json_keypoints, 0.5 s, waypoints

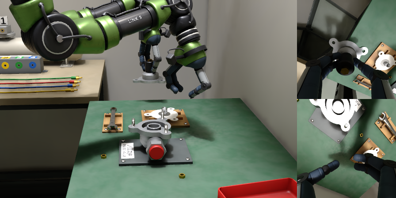R 528 -3 125, -10 9 -99, -70 70 14, 30, tips 0 -24 129, 12 23 130, -12 23 131. L 458 324 121, 0 1 -100, 42 -91 -1, 26, tips 0 22 145, 12 -21 146, -12 -21 146. Base. Camera 366 -1021 457, 6 95 -32, 100 -6 0
{"right": {"points": [539.5, -14.2, 243.6, 545.1, -20.4, 121.3, 510.2, 14.5, 128.1], "thumb": [0.0, -23.9, 129.2], "index": [11.5, 22.9, 130.4], "middle": [-11.5, 23.2, 130.8]}, "left": {"points": [457.5, 323.0, 241.3, 467.2, 302.8, 121.2, 447.9, 344.7, 121.4], "thumb": [0.0, 21.8, 144.5], "index": [11.5, -21.4, 146.0], "middle": [-11.5, -21.4, 146.4]}, "base": [0.0, 0.0, 0.000]}

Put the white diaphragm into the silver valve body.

{"right": {"points": [502.9, 118.2, 215.4, 508.6, 112.1, 93.1, 473.7, 147.0, 99.9], "thumb": [0.0, -24.1, 129.1], "index": [11.5, 23.0, 130.3], "middle": [-11.5, 23.2, 130.9]}, "left": {"points": [457.4, 322.9, 242.3, 464.1, 309.3, 122.2, 450.9, 337.8, 122.4], "thumb": [0.0, -1.7, 135.2], "index": [11.5, 3.0, 135.3], "middle": [-11.5, 1.8, 137.4]}, "base": [0.0, 0.1, 0.000]}
